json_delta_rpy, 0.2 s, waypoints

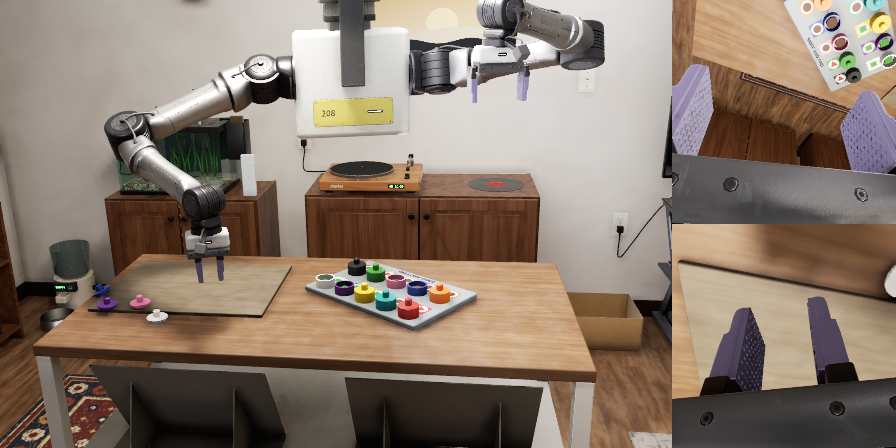R 415 -363 117, 0 0 -100, 18 -98 0, 34. L 448 280 502, 0 0 -100, 0 -100 0, 94. Base. Camera 1953 -140 705, -95 4 -30, 6 100 -3

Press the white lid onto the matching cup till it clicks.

{"right": {"position": {"x": -2.0, "y": -56.6, "z": -1.0}, "rotation": {"roll": 0.0, "pitch": 0.0, "yaw": -3.5}}, "left": {"position": {"x": -0.1, "y": 0.0, "z": 0.1}}, "base": {"forward": 0.0, "left": 0.1, "turn_left": 0.0}}
